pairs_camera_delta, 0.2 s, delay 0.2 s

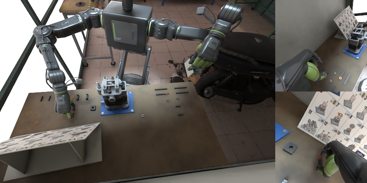R -365 121 729, 1 55 83, 11 83 -55, 5, tips 18 32 106, 18 60 108, 6 45 63, -10 42 56, -22 41 51. L 240 -121 578, -28 47 84, 32 -77 55, 17, tips 15 -24 125, 15 -69 125, 6 -43 75, -10 -40 66, -21 -39 60. Base. Camera 1498, 3 -55 -83

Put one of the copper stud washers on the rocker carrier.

R: position x=+2 y=-3 z=-4 grip=-5 thumb thumb_x=+0 thumb_y=+3 thumb_z=-2 index index_x=+1 index_y=-5 index_z=-2 middle middle_x=+0 middle_y=+0 middle_z=+0 ring ring_x=+0 ring_y=+1 ring_z=-1 little little_x=+0 little_y=+0 little_z=+0 | L: position x=+0 y=+0 z=+0 grip=+1 thumb thumb_x=+0 thumb_y=-1 thumb_z=-1 index index_x=+0 index_y=+0 index_z=+0 middle middle_x=+0 middle_y=+0 middle_z=+0 ring ring_x=+0 ring_y=+0 ring_z=+0 little little_x=+0 little_y=+0 little_z=+0 | base forward=+0 left=+0 turn_left=+0.0
